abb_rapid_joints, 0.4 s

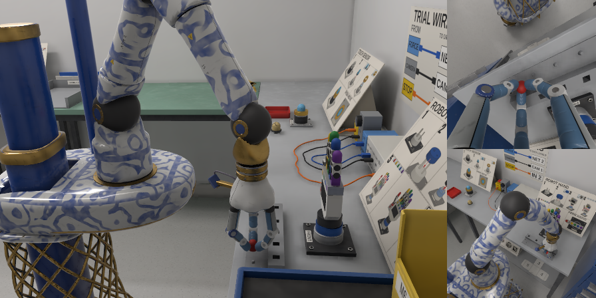R joints 39 27 5 120 -4 33 -60, 382 -230 841, 0 0 -100, 88 47 0, 12, tips 0 -14 146, 12 7 146, -12 7 146. Torso joints 500. Base. Camera 378 -903 1311, -7 93 -37, 100 6 -4
MoveAbsJ [39.4,27.3,4.7,119.6,-3.9,33.0,-60.3], vmax, fine, tool0;
g_MoveTo 11.8;
Set_thumb [0.0,-13.9,146.2];
Set_index [12.2,7.3,146.0];
Set_middle [-11.8,6.6,146.2];
Set_torso [499.6];
Set_base [0.0,0.0,0.0];

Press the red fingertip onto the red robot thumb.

MoveAbsJ [32.8,19.7,6.2,114.7,-2.9,45.5,-52.7], vmax, fine, tool0;
g_MoveTo 0.0;
Set_thumb [0.0,1.9,137.9];
Set_index [-7.3,-4.0,133.8];
Set_middle [8.4,-4.7,133.1];
